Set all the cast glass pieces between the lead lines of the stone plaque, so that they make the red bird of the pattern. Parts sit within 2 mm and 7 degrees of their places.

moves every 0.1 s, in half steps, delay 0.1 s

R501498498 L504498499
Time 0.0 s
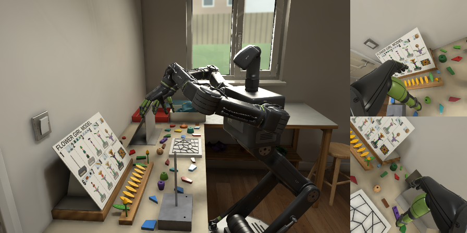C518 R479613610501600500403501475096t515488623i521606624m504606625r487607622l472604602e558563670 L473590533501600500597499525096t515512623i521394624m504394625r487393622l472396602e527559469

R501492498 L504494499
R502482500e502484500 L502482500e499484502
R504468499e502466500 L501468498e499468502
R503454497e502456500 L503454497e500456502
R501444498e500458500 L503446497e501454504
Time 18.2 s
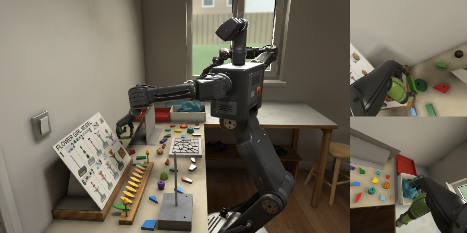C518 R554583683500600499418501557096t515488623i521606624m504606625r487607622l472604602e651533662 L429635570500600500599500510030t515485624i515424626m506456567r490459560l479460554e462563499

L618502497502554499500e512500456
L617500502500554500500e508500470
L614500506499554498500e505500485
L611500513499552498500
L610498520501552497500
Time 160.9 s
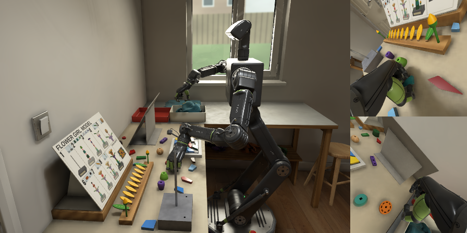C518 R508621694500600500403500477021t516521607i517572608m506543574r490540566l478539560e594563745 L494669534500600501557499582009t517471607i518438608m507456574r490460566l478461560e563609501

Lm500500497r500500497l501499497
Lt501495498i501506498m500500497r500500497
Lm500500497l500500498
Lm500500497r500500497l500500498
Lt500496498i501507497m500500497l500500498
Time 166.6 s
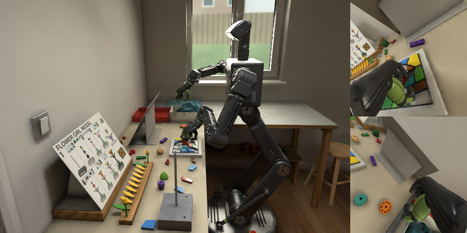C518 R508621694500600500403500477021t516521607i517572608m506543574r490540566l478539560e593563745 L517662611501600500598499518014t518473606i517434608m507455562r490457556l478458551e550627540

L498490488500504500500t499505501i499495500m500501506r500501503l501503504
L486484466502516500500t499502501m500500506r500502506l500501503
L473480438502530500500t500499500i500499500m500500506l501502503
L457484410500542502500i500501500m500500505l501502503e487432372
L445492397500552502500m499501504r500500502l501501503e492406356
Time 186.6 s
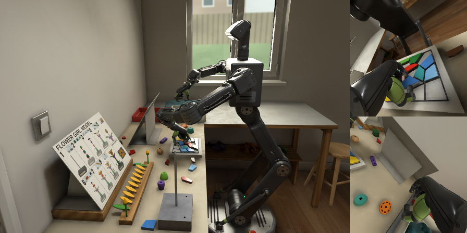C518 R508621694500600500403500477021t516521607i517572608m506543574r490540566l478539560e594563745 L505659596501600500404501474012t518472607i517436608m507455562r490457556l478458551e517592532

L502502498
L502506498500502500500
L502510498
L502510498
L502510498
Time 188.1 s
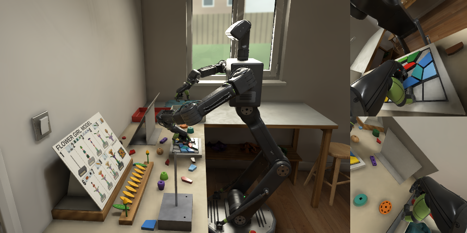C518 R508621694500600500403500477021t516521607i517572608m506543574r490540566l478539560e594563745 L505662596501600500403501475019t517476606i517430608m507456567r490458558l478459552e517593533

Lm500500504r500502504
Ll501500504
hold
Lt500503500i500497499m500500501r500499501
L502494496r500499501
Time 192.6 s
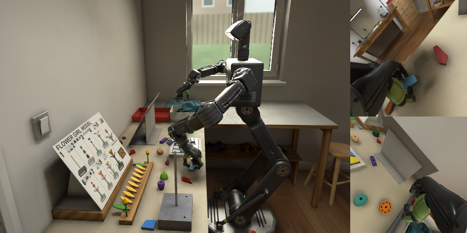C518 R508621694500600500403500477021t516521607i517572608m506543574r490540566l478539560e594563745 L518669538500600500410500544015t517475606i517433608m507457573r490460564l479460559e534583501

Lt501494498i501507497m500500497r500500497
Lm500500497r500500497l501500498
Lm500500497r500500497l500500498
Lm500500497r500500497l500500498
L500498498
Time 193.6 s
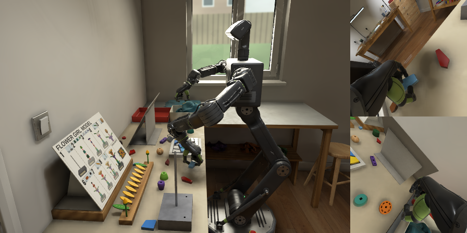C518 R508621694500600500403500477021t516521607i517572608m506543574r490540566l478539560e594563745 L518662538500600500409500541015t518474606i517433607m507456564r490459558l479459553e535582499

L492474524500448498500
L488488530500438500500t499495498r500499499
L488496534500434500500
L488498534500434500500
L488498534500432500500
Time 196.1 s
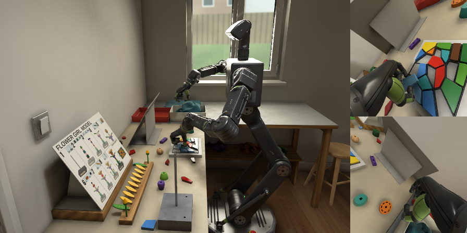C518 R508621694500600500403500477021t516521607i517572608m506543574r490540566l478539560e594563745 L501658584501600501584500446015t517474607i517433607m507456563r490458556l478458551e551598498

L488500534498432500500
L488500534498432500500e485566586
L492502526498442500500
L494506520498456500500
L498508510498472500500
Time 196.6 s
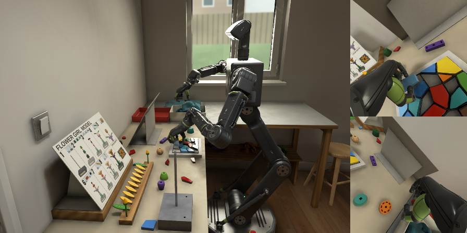C518 R508621694500600500403500477021t516521607i517572608m506543574r490540566l478539560e593563745 L497658592500600501600499501015t517474607i517433607m507456563r490458556l478458551e548616517

L502504502498488500500
hold
L502500498
hold
hold
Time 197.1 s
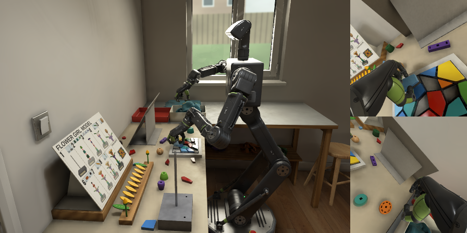C518 R508621694500600500403500477021t516521607i517572608m506543574r490540566l478539560e593563745 L497659593501600500600499510015t517474607i517433607m507456563r490458556l478458551e548619523

hold
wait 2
L500502498
L500506498
L502508498
L502508498
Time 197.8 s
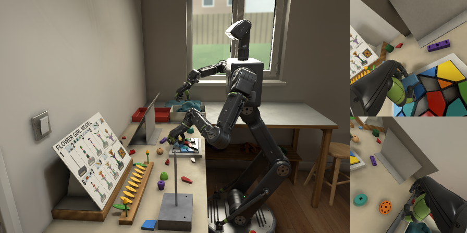C518 R508621694500600500403500477021t516521607i517572608m506543574r490540566l478539560e594563745 L497660593501600500600499509015t517474607i517433607m507456563r490458556l478458551e548619523

L500508498
L500506498t500496498i501506498
L502502498502500500500t500499500i500502500
Lt500501500i500499500
Lt500504500i500497499
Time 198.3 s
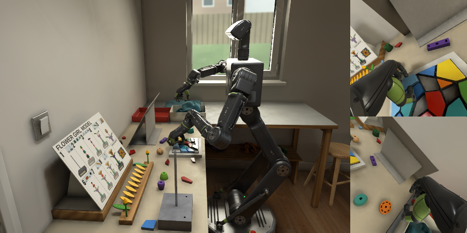C518 R508621694500600500403500477021t516521607i517572608m506543574r490540566l478539560e594563745 L497662593501600501600499509015t517474606i517433608m507456563r490458556l478458551e549620523

Lt500504501i500496500
Lt500503500
hold
hold
Lt499502501
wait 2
L502490498
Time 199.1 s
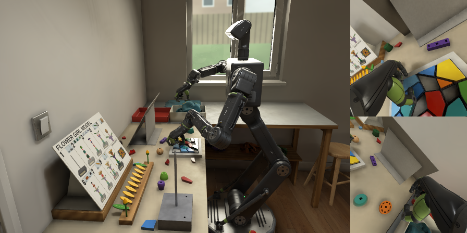C518 R508621694500600500403500477021t516521607i517572608m506543574r490540566l478539560e593563745 L497662593501600501600499509022t516479606i517429608m507456563r490458556l478458551e549620523

L502478498
L500460498t500499500m500501503r500501502l500501501
L500448498m500500506r500503503l501503503
L502448500m500501507r500501506l501502505e478490502
L502456500498500502500m500500506r500500504l500501503
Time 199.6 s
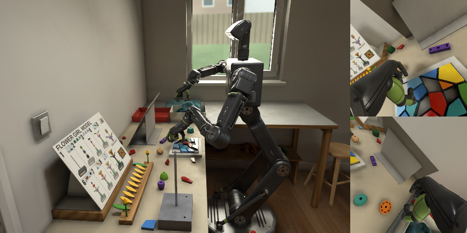C518 R508621694500600500403500477021t516521607i517572608m506543574r490540566l478539560e593563745 L497655593501600501600499509021t516479607i517429608m507456566r490459558l478460552e547619523

L502472498m500500505r500500503l500500502
Lr500500502l500500502
Lr500500502
Lm500500501r500500502l501500502
Lr500500502
Lr500500502l500500502
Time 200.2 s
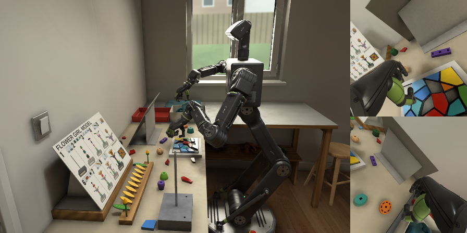C518 R508621694500600500403500477021t516521607i517572608m506543574r490540566l478539560e594563745 L497649593500600500600500509021t516478607i517429608m507456574r490460564l479461558e545618523

hold
hold
B501503499
B502512496
B505525492
B508538489
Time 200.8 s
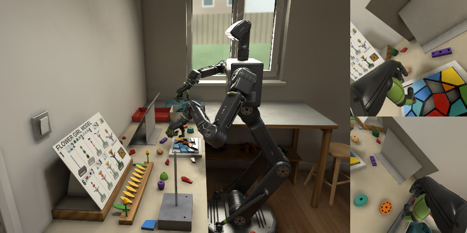C518 R508622693500600499402500478021t516521607i517572608m506543574r490540566l478539560e594563743 L496649592500600499600500508021t516478607i517429608m507456574r490460566l478461559e544618522

B510548486
B512556483
B513560481
B513562481
B513560482
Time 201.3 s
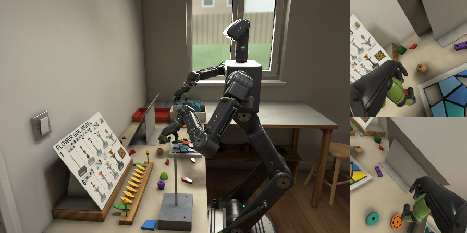C518 R503621669500600500401500484021t516521607i517572608m506543574r490540566l478539560e592564718 L485649569500600500600500503021t516478607i517429608m507456574r490460566l478461559e531617499

B512555484
B510547486
B507537488
B505524492
B502512496
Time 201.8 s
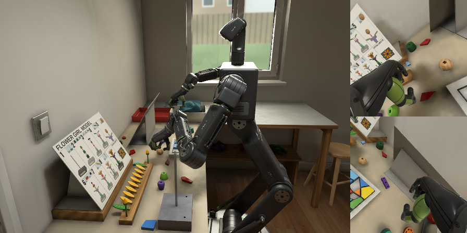C518 R498621649500600500401500489021t516521607i517572608m506543574r490540566l478539560e590563692 L475649550500600501600500497021t516478607i517429608m507456574r490460566l478461559e515618477

hold
hold
hold
hold
hold
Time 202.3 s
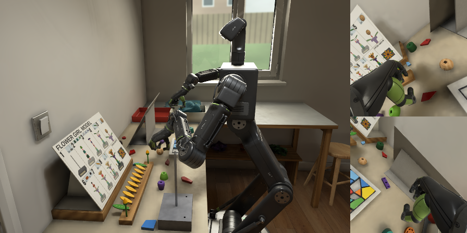C518 R499621650500600500401500489021t516521607i517572608m506543574r490540566l478539560e590563689 L475649551500600500600500497021t516478607i517429608m507456574r490460566l478461559e514618475

hold
hold
hold
L500494500t500503500i499497500
L496490503500502500500t500505500i499495500
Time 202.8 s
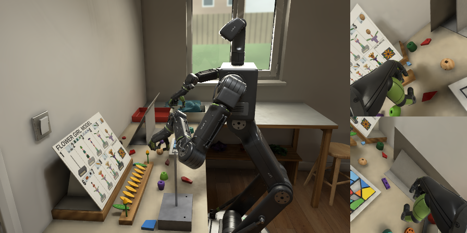C518 R498621649500600500401500489021t516521607i517572608m506543574r490540566l478539560e590563689 L475649550500600500600500497021t516478607i517429608m507456574r490460566l478461559e514618475

L482482513502510498500
L465480527505518495500
L444484546507528495500
L428492560507536495500
L418496566509538495500
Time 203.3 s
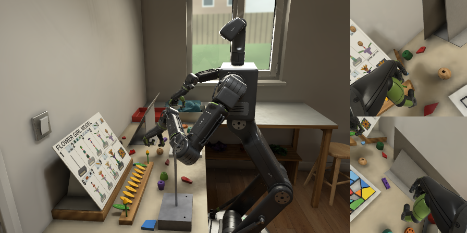C518 R498621649500600500401500489021t516521607i517572608m506543574r490540566l478539560e590563689 L465646558503600503598497480028t516483607i516424608m507456574r490460566l478461559e508615478

L415498570511538494500
L415508570512538496500
L413520571514540496500
L416534568514538498500
L424544561514536500500
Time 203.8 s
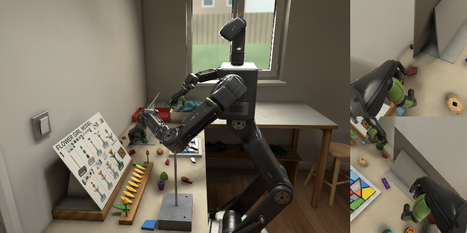C518 R498621649500600500401500489021t516521607i517572608m506543574r490540566l478539560e590563689 L443649578512599510584495446028t516483607i516424608m507456574r490460566l478461559e497608492

L442550546510528501500
L462546529508518501500
L482536513504510501500
R501496496 L496524501502504502500
hold
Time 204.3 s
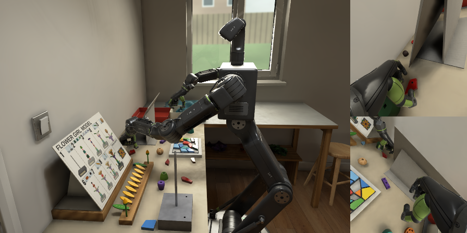C518 R498621649500600500401500489021t516521607i517572608m506543574r490540566l478539560e590563689 L431660588515598514572499431028t516483607i516424608m507456574r490460566l478461559e493604509

L502502498
hold
hold
hold
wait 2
L502506498500498500500
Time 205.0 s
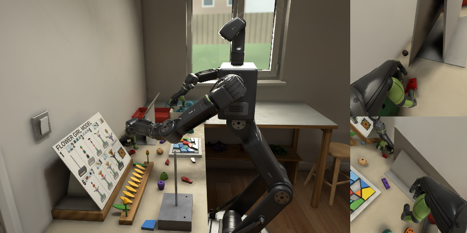C518 R498621649500600500401500489021t516521607i517572608m506543574r490540566l478539560e590563689 L431661588514598514572500431028t516483607i516424608m507456574r490460566l478461559e493605509

L500516498
L500522500500498500500
L500524498
L502522498
L502518498
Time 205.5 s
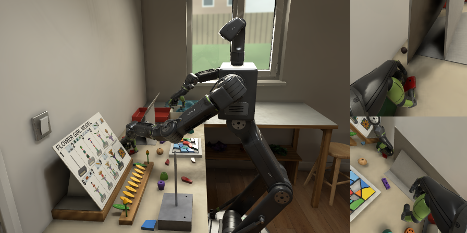C518 R498621649500600500401500489021t516521607i517572608m506543574r490540566l478539560e590563689 L431666588514598514573499432028t516483607i516424608m507456574r490460566l478461559e494605511

L502508498
hold
hold
Lt501494500i501505500
hold
Li500505500
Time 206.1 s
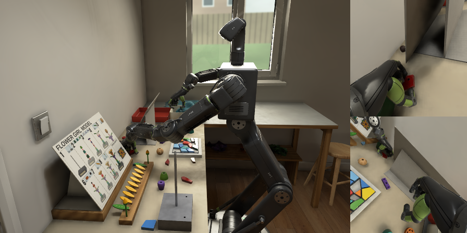C518 R498621649500600500401500489021t516521607i517572608m506543574r490540566l478539560e590563689 L431668588514598515573499432024t517480607i517426608m507456574r490460566l478461559e495606513

Li500505500
Lt499503499i500501499
Lt499500499i500503499m500500499r500500499l501500499
Lt500496499i501504498m500500497r500500497l501500497
Li501505498
Lt501493498i501506498m500500497r500500497l501500497
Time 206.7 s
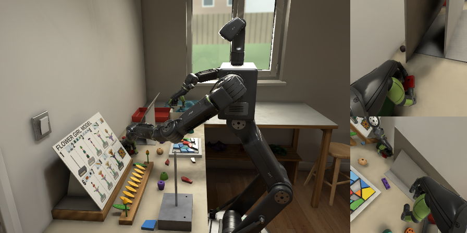C518 R498621649500600500401500489021t516521607i517572608m506543574r490540566l478539560e590563689 L431668588514598514573499432021t516479606i517431607m507456573r490460565l479461558e495606512

Lm500500497r500500497
Li501506499m500500497r500500497l501499498
Lm500500497r500500497l500500498
Lm500500497l500500498
L502496498i501507498m500500497r500499497l500500498
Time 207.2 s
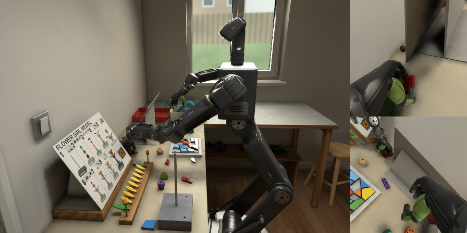C518 R498621649500600500401500489021t516521607i517572608m506543574r490540566l478539560e590563689 L431668588514598515573499432019t517477606i517430608m507456568r490460560l479461554e495606512

L502486500t500496499i501506498m500500497l500499498
L504474497t500498499i500504499m500499498
L515454492500502500500m500499500r499498500l500499500e491494467
L530440484500506500500m500500501r499499501l500499501
L559434472500514500500m500500502
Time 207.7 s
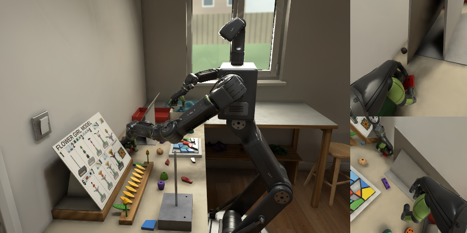C518 R498621649500600500401500489021t516521607i517572608m506543574r490540566l478539560e590563689 L432663588514598514573499432020t517477607i517430608m507455564r490459557l479460552e494605509

L590438463500522500500t500497499m500500501
L608454465500526500500i501505498r500500499
L618472474500528500500t500496498i501506498m500500498l500500499
L619488488500528498500t500495498i501507498r500499498
L613496503500528498500t500494498l500499499e518508469
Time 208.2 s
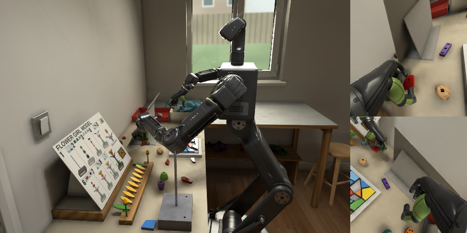C518 R498621649500600500401500489021t516521607i517572608m506543574r490540566l478539560e590563689 L455650580515598511559501419020t517477607i517430608m507455565r490458558l478459552e498608488

L610500519500530498500m500499499
L605498532500528498500
L604498548500528498500
L597500561500528498500
L589506577500528498500
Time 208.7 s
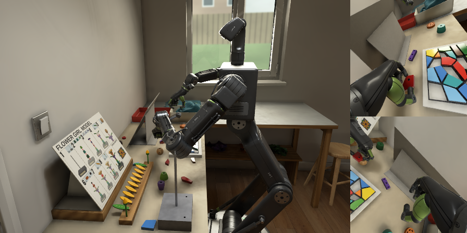C518 R498621649500600500401500489021t516521607i517572608m506543574r490540566l478539560e590563689 L483650586517598507537500407020t517477607i517431608m507455563r490457557l478458551e501612487

L580514582500526498500
L562526572502522498500
L544536553502516500500
L524532527
L509520509502502500500
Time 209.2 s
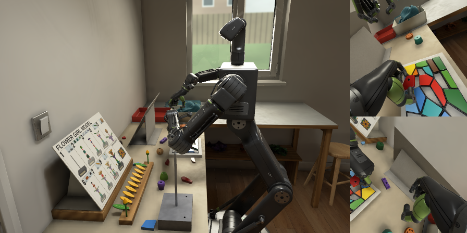C518 R498621649500600500401500489021t516521607i517572608m506543574r490540566l478539560e590563689 L502656605520598502516499401020t517477607i517431608m507455563r490457556l478458551e503616505

L502510500
hold
hold
hold
hold
hold
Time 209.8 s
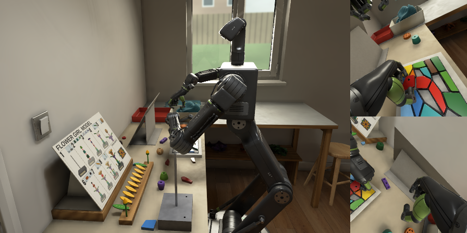C518 R498621649500600500401500489021t516521607i517572608m506543574r490540566l478539560e590563689 L503659607520598503515500401020t517477607i517431608m507455563r490457556l478458551e504617506

hold
L499500496
L499504496
L499508496
L502510498
L502508498
L502506498t501496498i501505498
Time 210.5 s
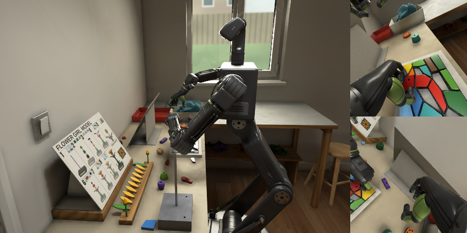C518 R498621649500600500401500489021t516521607i517572608m506543574r490540566l478539560e590563689 L503661607520598503515500401020t517477607i517431608m507455563r490457556l478458551e505617506

Lt500499499i500502499
L502500498t500501500i500499500
Lt499504500i500497500
Lt499505501i500496500
hold
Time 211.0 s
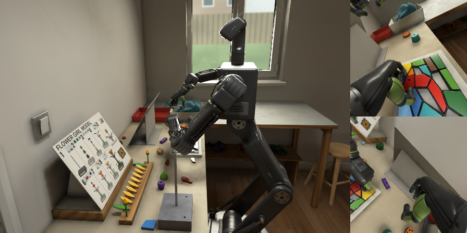C518 R498621649500600500401500489021t516521607i517572608m506543574r490540566l478539560e590563689 L503662607520598503515500401023t517479606i517428608m507455563r490457556l478458551e505617506

Lt499503501i499498500
hold
Lt499502500
Lt499502500
hold
Lt500502500
hold
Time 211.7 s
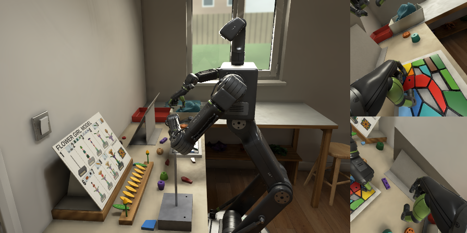C518 R498621649500600500401500489021t516521607i517572608m506543574r490540566l478539560e590564689 L503661607520598503515500401028t516483607i516426608m507455563r490457556l478458551e505617506

Lt500502501
L502496498
L502490498
L500484498
L500480498500500502500m500502511r500503510l501503508
L504486497499500504500t500497500i500503499m500502510r500502508l501503507
L508492499499498508500t500500501i500500499m500501508r500501507l501502506
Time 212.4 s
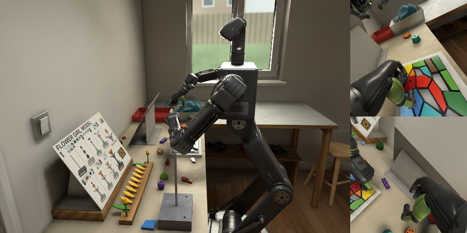C518 R498621649500600500401500489021t516521607i517572608m506543574r490540566l478539560e590563689 L503659607520598503515500401029t516484607i516426608m507456566r490459559l478459553e504617506

L516494498498496514500t500498500i500502499m500500501r500500501l500500501
L522496497495494521500t501499499i500498501m500500501r500500501l500500501
L520500497495492521500i500498501r500500501
L516502498498494518500
L510504499499498510500
